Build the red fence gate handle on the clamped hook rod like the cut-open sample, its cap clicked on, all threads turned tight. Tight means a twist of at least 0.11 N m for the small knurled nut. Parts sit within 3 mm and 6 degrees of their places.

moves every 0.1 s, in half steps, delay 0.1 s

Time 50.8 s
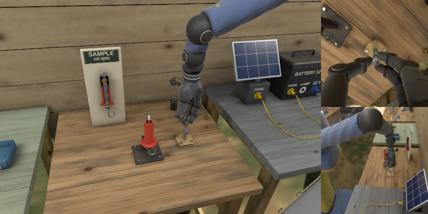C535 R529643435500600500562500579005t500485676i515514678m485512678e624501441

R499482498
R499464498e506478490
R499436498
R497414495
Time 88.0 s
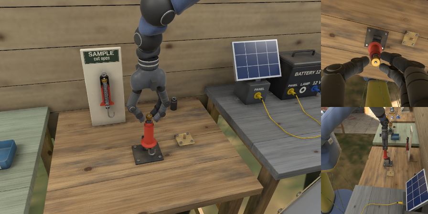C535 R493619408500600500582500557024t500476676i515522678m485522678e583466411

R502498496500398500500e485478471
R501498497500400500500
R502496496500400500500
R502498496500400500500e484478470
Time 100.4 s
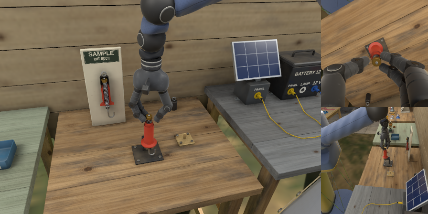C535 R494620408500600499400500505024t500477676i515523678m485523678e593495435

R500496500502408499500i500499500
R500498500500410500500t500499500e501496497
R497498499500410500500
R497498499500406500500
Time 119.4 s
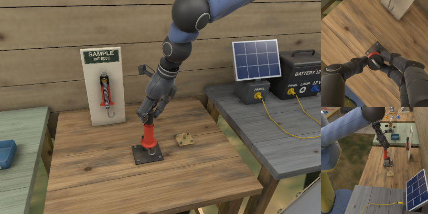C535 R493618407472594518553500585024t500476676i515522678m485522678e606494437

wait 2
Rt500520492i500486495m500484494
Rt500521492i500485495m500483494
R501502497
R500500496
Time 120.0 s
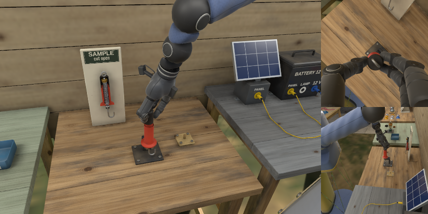C535 R493618407472594518553500585023t500476676i515522677m485522678e606495437

hold
R499498498
R500498500
hold
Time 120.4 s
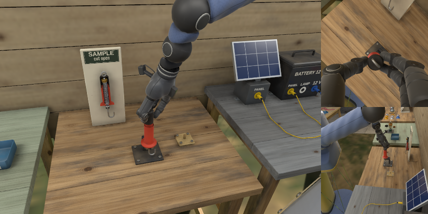C535 R493618408472594518553500585023t500476676i515522678m485522678e606495437

R501496497
hold
R501500497
R501502497
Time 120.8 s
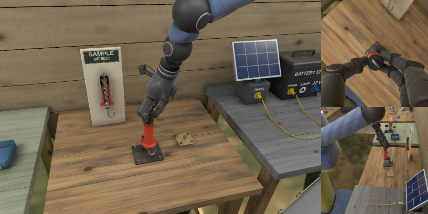C535 R494618408472594518553500585023t500476676i515522678m485522678e607495437

R500504496
hold
R499504498
R500504496
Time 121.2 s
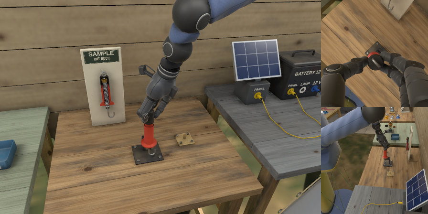C535 R493618408472594518553500585023t500476676i515522678m485522678e607495437

R500500493
R500500496
R499500498
R499502498
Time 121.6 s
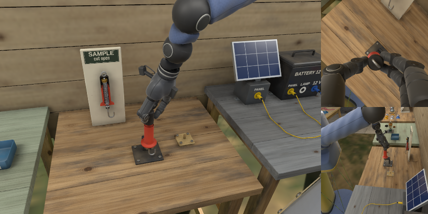C535 R494619407472594518553500585023t500476676i515522678m485522678e606495437

hold
R498504497
R498506497
R499506498
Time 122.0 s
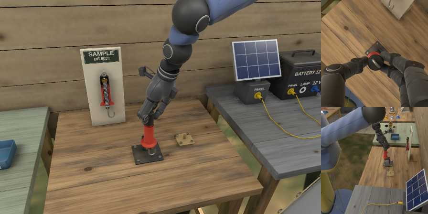C535 R494620407472594518553500585023t500476676i515522678m485522678e606496438

R501504497498500501500
R501506497
R499506498
R498508497
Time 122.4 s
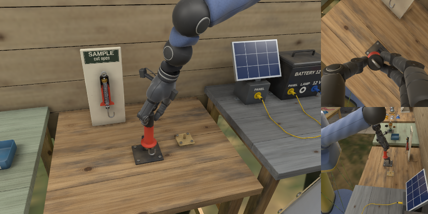C535 R494621407471594517553501585023t500476676i515522678m485522678e607497438

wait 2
R499506498
hold
R499506498501500497500
R499498498500500500500
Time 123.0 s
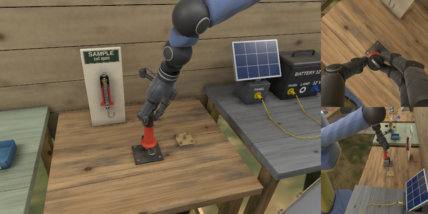C535 R494621407472594517553501585023t500476676i515522678m485522678e606497438

hold
hold
hold
hold
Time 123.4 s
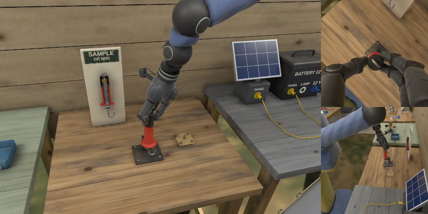C535 R494621407471594517553501585023t500476676i515522678m485522678e607497438

hold
R498504497t500526489i500480493m500479492
R498508497t500528487i500479492m500477491
R499512498
R499516498
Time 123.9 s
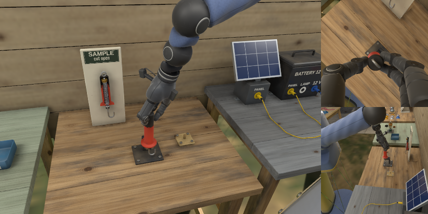C535 R494621407471594517553501585023t500477676i515522677m485522678e606497438

R499518498
R499520498
R499522498
R499524498
hold
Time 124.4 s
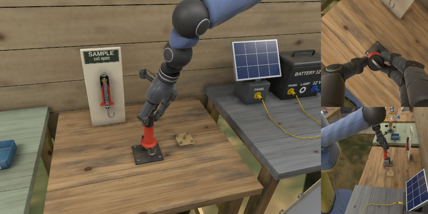C535 R493622407471594518553501585022t500477675i515521677m485522677e606498439

hold
R499524498
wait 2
R499512498
R499500498
R499496498
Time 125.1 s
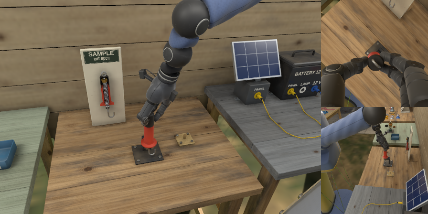C535 R493621407472594517553501585022t500477675i515521677m485522677e606498438

R501492497
hold
hold
R500496496
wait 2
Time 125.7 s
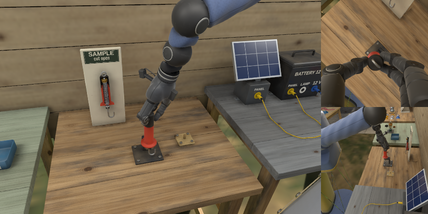C535 R494621407472594517553501585023t500477676i515521677m485522678e606498438

hold
R501496497500500500500t500524490i500482493m500480493
Rt500510497i500492498m500491498
Rt500499500i500501500m500501500
Rt500498500i500502500m500502500
Rt500498500i500503500m500503500
Rt500497500i500503500m500504500
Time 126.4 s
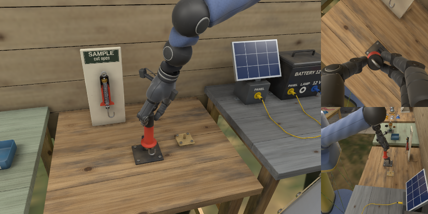C535 R494621407472594517553501585029t500473676i515524678m485524678e607498438

Rt500496500i500506500m500505500
Rt500496500
Rt500498500i500503500
hold
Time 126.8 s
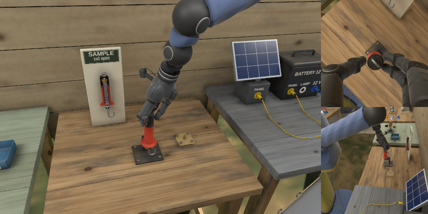C535 R494621407472594517553501585038t500469676i515530678m485529678e607498438

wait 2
Rt500497500i500503500m500503500
R500488496t500490500i500510500m500510500
R500472496
R508448490
R518428483
R530414476e549450476
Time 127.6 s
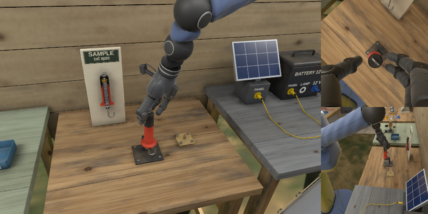C535 R495613406471594517553501585057t500460676i515539678m485539678e611492436

R539412468e555446472
R542416466e558452473
R542426466e555460475
R533444473
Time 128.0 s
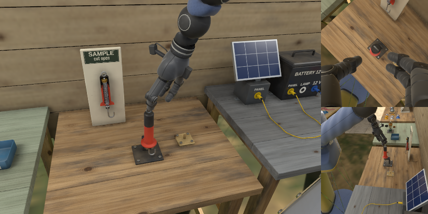C535 R503596400471594517553501585058t500459676i515539678m485539678e622481430

R521464481
R509484488
R501494495
hold
